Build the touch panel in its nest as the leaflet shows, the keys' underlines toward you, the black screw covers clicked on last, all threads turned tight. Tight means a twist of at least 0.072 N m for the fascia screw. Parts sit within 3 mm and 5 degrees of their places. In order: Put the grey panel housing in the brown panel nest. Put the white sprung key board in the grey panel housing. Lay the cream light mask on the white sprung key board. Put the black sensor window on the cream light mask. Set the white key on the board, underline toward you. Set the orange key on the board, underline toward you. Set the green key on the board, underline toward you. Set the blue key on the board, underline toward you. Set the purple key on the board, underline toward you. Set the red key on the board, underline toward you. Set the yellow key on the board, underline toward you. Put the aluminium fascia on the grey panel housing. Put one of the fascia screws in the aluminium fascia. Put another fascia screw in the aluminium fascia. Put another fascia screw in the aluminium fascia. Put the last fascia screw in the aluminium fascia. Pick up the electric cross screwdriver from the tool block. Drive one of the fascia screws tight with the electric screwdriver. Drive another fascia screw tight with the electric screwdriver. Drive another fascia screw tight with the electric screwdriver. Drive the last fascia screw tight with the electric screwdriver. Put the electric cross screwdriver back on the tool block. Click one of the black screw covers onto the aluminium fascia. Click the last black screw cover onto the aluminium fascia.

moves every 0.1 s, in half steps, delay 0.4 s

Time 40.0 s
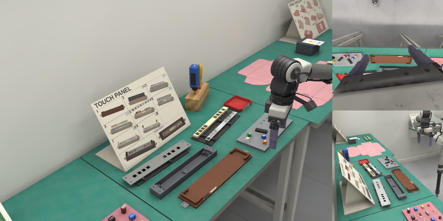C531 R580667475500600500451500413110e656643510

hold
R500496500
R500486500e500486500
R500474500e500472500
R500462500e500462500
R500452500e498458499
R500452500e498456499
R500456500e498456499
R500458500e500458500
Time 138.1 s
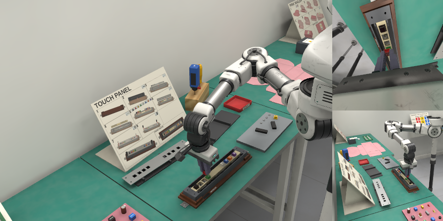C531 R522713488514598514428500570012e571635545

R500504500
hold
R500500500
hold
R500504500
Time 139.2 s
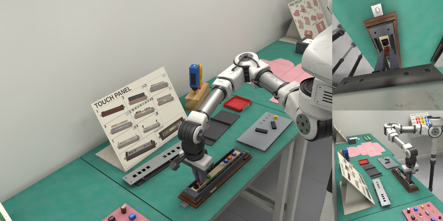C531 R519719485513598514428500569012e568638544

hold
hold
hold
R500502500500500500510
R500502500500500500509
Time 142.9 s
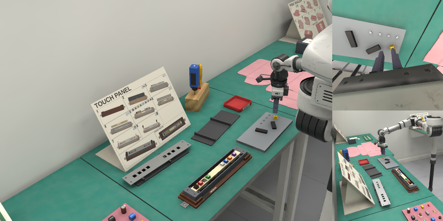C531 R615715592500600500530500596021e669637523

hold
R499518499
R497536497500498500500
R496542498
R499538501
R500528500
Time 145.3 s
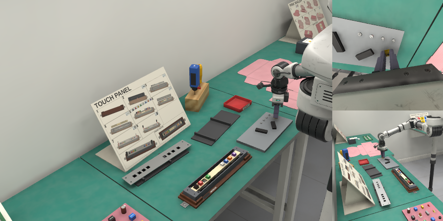C531 R616723594500600500528499596012e668640524

R412488397500468500500e496494504
R410494395500464500500e484494515
R409496396499464501500
R410498398499464501500
R412498397499462501500
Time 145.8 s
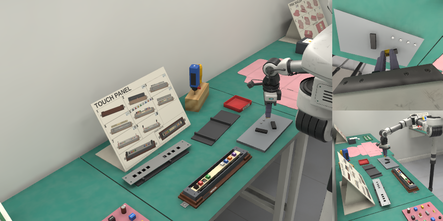C531 R597713573500600500512500599012e669634523

R412498397497462500500
R410498398497464500500
R411498399499464501500
R413496398499464501500e403514555
R412496397500464500500
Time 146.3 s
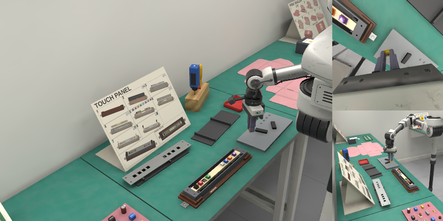C531 R573712545500600501477499597012e657632533

R410498398500464500500
R411500399499464501500
R416502401499470501500
R421506407499476501500
R435512424499484501500
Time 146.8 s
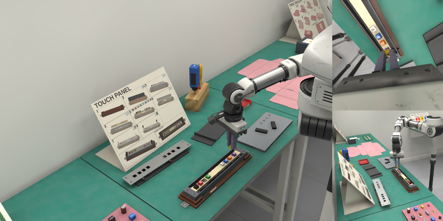C531 R548711517500600500446500584012e627634548

R450516443500492500500
R466516463
R480516478
R490516490
R497512497
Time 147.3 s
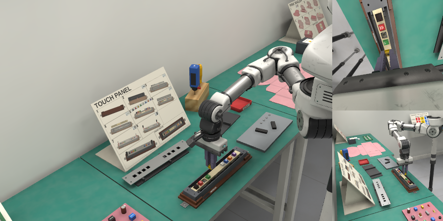C531 R527713493500600500428500569012e592637550

R499506499
hold
hold
hold
R501508501500498500500
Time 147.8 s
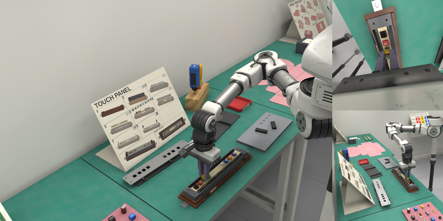C531 R523717489500600500428500569012e587640550

R501516501
R500518500
R499516499
R500512500
R500508500
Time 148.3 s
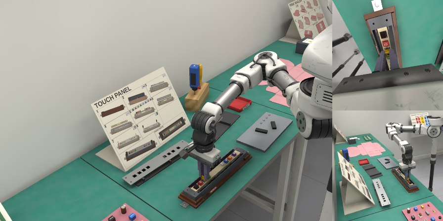C531 R523719489500600500427500568012e587640550

hold
hold
R500502500500500500510
R500500500500500500508
hold
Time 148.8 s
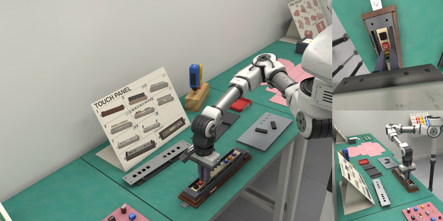C531 R523722489500600500427500568012e586642550

hold
R501498501
R501486501e507500502
R497472503
R478466515
R457470530
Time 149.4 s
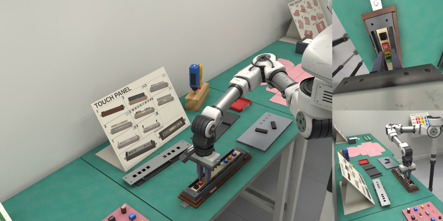C531 R523722489500600500427500568020e587642550

R436478546500502500500
R420486558500504500500
R409492566500506500500
R403496569501506501500
R403500572501504501500
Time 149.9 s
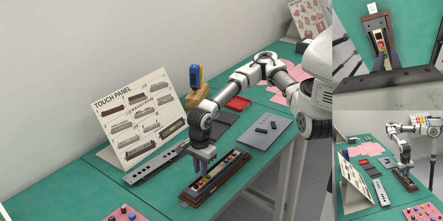C531 R517715494500600500427500569020e585639549

R406502569501504501500
R420502558
R436502546501502501500
R455502534
R471502522
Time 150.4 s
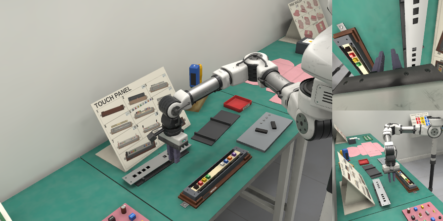C531 R491713512500600500430500572020e572640545

R485502511
hold
R500500500
hold
R500500500500500500540
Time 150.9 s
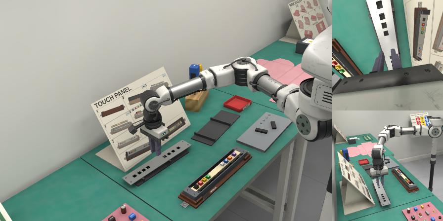C531 R478713522500600500431500573020e565642542

R500508500500500500540
R500516497500500500540
R500520497499500501540
R500522500499500501538
R500522500
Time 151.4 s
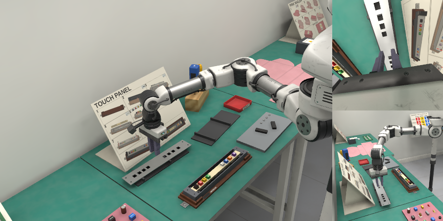C531 R478714522500600500431500573020e565641542

R499520499
R500518500
R501520501
R500520500
R500520500
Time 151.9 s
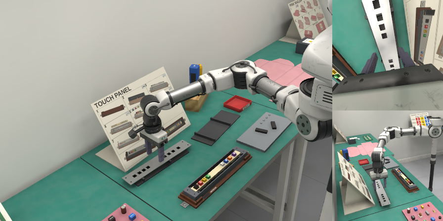C531 R478720522499600499431500573060e565645542

R500518500
R500514500
hold
R500502500
hold
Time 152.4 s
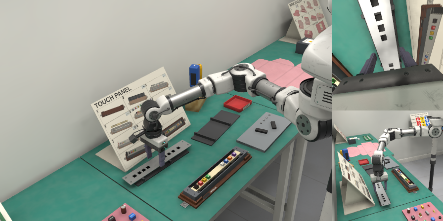C531 R478725522499600499431500573065e564648542

hold
R500500500500500500460
R500500500500500500460
R500500500500500500460
hold
R500500500500500500460
R500500500500500500490
R500490500500500500490
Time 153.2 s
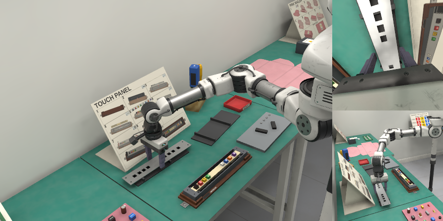C531 R478726522499600499431500573062e564648542

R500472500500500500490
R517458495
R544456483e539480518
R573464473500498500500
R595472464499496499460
